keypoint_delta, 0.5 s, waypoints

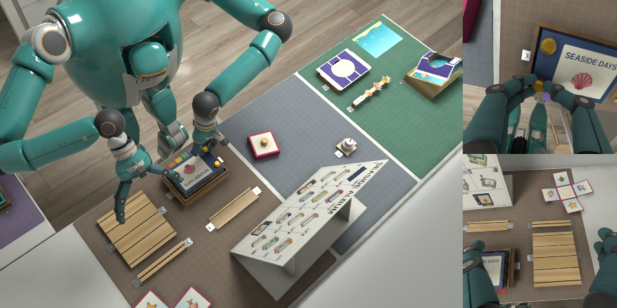R -145 1022 436, 39 77 -50, -77 -3 -64, 126, tips 0 -93 133, 12 92 135, -12 91 135. L -13 1134 663, 0 100 1, -63 0 -78, 10, tips 0 13 144, 12 -13 145, -12 -14 145. Base. Camera 2016, 5 87 50, 100 -6 0

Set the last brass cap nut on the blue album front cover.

Ri500500500m500500500 L500505500505499508495499492t500484493i500513494m500515493
